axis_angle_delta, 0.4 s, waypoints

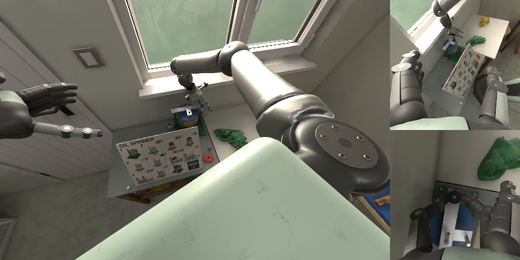R 614 -406 212, -7 -40 -91, -100 6 5, 20, tips 0 -20 144, 23 90 140, 0 17 146, -23 89 140. L 457 87 585, 23 -78 -59, -97 -15 -18, 126, tips 0 76 145, 23 -74 147, 0 -74 147, -23 -74 147. Base. Camera 115 -38 838, 46 -30 -84, -54 -84 0

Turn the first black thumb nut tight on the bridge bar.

right position: 0.1 -0.1 0.2; rotation: -0.40 -0.07 -0.91 7.1; gripper: 0.5; thumb: 0.0 1.2 -0.4; index: 0.0 -0.6 0.4; middle: 0.0 -2.0 -0.8; ring: 0.0 -0.1 0.1
left position: 0.0 0.1 0.0
base: 0.0 0.0 0.0
